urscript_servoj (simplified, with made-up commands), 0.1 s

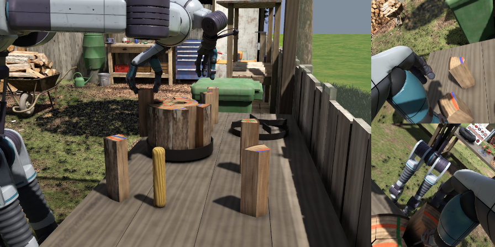R joints 97 9 -94 95 124 -94 -102, 446 146 1101, 1 -1 -100, -99 -15 -1, 50, tips 21 22 153, 30 94 154, 6 90 155. L joints 115 46 -119 87 82 -105 146, 701 426 1116, 0 0 -100, 34 -94 0, 85, tips 21 -5 154, 30 -111 155, 6 -111 154. Torso joints 560. Base. Camera 563 -1286 1344, 2 97 -26, 100 -2 -1
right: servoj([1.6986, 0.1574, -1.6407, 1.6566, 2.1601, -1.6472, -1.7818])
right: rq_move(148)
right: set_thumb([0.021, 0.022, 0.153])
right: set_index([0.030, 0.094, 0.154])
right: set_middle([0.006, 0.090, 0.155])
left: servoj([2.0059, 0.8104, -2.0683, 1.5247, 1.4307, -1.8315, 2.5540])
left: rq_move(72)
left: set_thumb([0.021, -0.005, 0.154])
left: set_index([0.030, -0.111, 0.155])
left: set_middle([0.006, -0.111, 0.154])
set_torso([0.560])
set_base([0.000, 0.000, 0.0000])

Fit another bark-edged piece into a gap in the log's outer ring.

right: servoj([1.7001, 0.1602, -1.6399, 1.6624, 2.1562, -1.6436, -1.7804])
right: rq_move(180)
right: set_thumb([0.024, 0.056, 0.144])
right: set_index([0.029, 0.071, 0.149])
right: set_middle([0.006, 0.077, 0.150])
